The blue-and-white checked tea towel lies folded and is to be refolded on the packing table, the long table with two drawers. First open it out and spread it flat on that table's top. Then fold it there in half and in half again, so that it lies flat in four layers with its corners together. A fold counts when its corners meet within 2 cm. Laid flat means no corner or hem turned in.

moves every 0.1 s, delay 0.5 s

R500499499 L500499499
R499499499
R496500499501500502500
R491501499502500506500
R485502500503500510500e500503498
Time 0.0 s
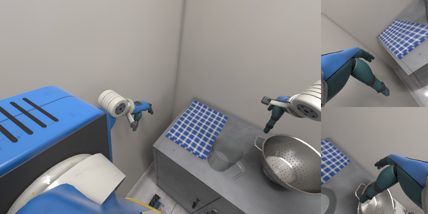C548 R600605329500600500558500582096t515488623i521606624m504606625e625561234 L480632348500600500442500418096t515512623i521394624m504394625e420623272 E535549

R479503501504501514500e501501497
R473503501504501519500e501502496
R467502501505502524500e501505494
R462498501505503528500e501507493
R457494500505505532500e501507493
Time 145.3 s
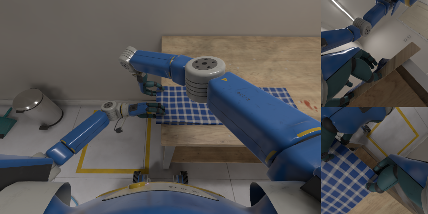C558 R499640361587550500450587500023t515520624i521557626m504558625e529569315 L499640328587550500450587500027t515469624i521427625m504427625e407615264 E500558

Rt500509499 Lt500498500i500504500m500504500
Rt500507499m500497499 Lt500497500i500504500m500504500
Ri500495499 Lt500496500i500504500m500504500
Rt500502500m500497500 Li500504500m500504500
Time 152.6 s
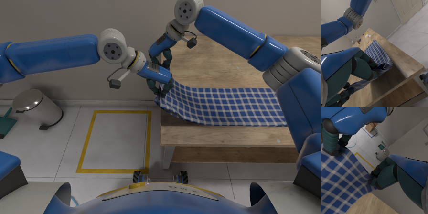C558 R501601361514599500401514500000t515533624i521546624m504544624e583563316 L502601328513599500401513500000t514464625i522451625m504452625e394554304 E500558

B500479501
B500469501
B499461501
B499454500
B499447500
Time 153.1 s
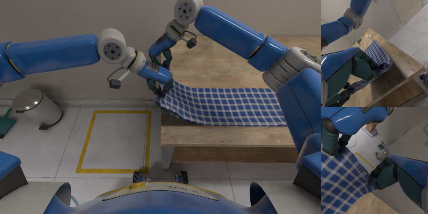C558 R501601361514599500401514500000t515533624i521546624m504544624e584563316 L502601328514599500401514500000t514464625i522451625m504452625e394554304 E500558

B500441501
B499436501
B499433501
B499430501
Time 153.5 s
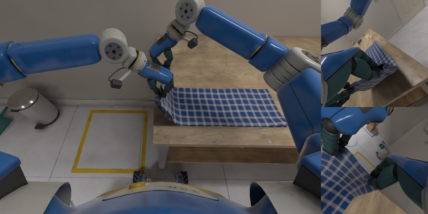C558 R503601361514599500401514500000t515533624i521546624m504544624e587564316 L503601328514599500401514500000t514464625i522451625m504452625e397554304 E500558

L501498498 B500428501
B499427501
B499427501
B499429501
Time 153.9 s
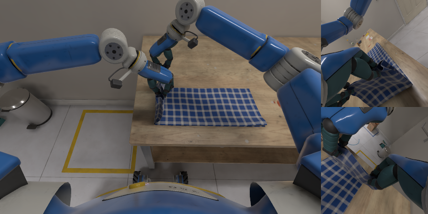C558 R502601361514599500401514500000t515533624i521546624m504544624e585564316 L503601328514599500401514500000t514464625i522451625m504452625e396554304 E500558

B500433501
B499436501
B499442501
B499448501
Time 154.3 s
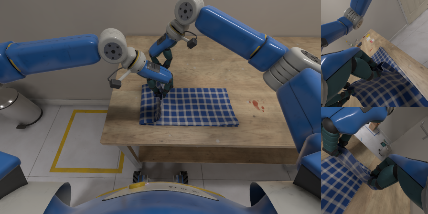C558 R501601361514599500401514500000t515533624i521546624m504544624e584564316 L502601328514599500401514500000t514464625i522451625m504452625e394554304 E500558

B500454501
B500462500
L496499499500500499500 B500470500
B500479500
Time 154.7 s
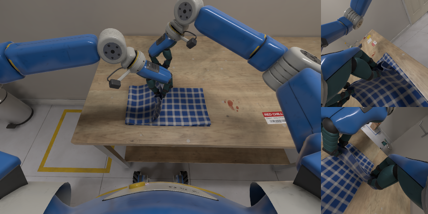C558 R501601361514599500401514500000t515533624i521546624m504544624e582563316 L501601328513599500401513500000t514464625i522451625m504452625e393554304 E500558

B500488500
hold
hold
hold
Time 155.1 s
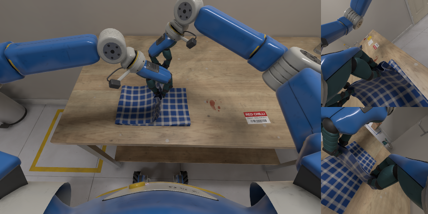C558 R500601361513599500401513500000t515533624i521546624m504544624e581563316 L501601328513599500401513500000t514464625i522451625m504452625e392554304 E500558

hold
hold
hold
hold
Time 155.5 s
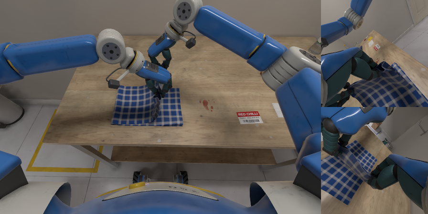C558 R500601361513599500401513500000t515533624i521546624m504544624e581563316 L500601328513599500401513500000t514464625i522451625m504452625e391554303 E500558

hold
hold
hold
hold
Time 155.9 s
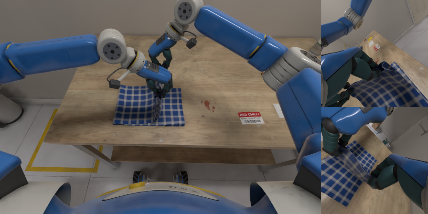C558 R501601361514599500401514500000t515533624i521546624m504544624e584563316 L502601328514599500401514500000t514464625i522451625m504452625e394554304 E500558

R495494498500500501500 L495495498500500501500
R490489497500500503500 L490490498500500503500
R482481496500500506500 L482482496500500506500
R475475496500500508500 L474475495500500508500
